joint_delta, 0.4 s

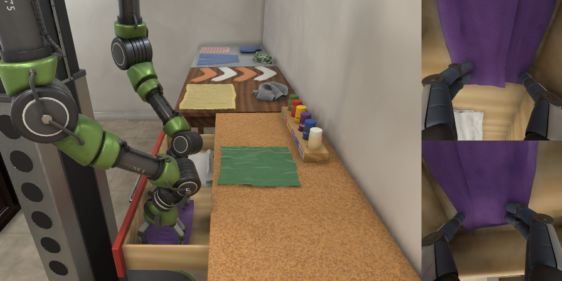R joints -41 -6 60 19 -88 24, 208 -67 723, 2 1 -100, 99 17 2, 70, tips 0 -57 145, 12 31 147, -12 30 147. L joints -34 -16 69 26 -83 33, 166 110 723, 2 0 -100, -98 -18 -2, 81, tips 0 57 145, 12 -40 146, -12 -41 146. Torso joints 815. Base. Camera 480 -663 1369, -20 87 -45, 98 21 -2

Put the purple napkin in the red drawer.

R501505488500507497508t500500500i500509500m500509500 L500504490500506497499t500500500i500501500m500501500 B500500500
